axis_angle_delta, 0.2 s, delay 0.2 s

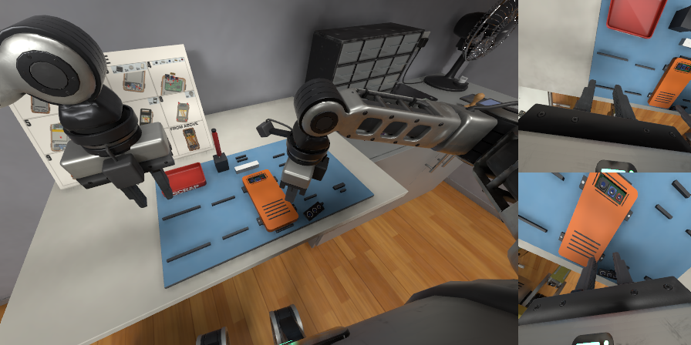R 345 -160 67, 8 1 -100, 80 -60 6, 30. L 348 106 140, 0 0 -100, 16 -99 0, 32. Base. Head -15 47. Camera 117 -20 406, 65 -17 -74, -26 -97 0

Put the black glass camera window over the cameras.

right position: -2.5 -4.4 -0.7; rotation: -0.10 -0.10 0.99 43.6
left position: 0.0 0.0 0.0; rotation: 0.19 0.94 0.29 0.1
base: 0.0 0.0 0.0
head: -0.1 0.0
